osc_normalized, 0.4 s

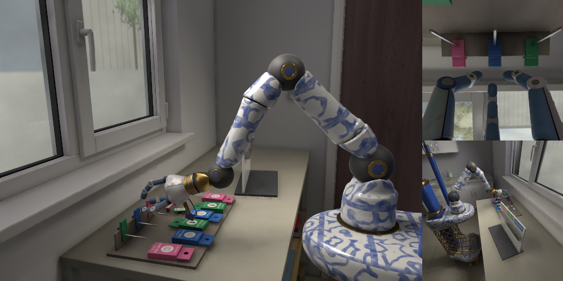R 680 132 968, 93 2 -38, 17 87 47, 31, tips 0 -30 147, 26 15 147, -9 5 147. Base. Camera 174 983 1351, 32 -92 -21, -95 -33 -2

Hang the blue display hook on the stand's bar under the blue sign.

[0.154, 0.029, -0.108, -0.023, 0.033, 0.041, 0.56, 0.000, 0.000, 0.000, 0.000, 0.000, 0.000, 0.000, 0.000, 0.000, 0.000, 0.000, 0.000]
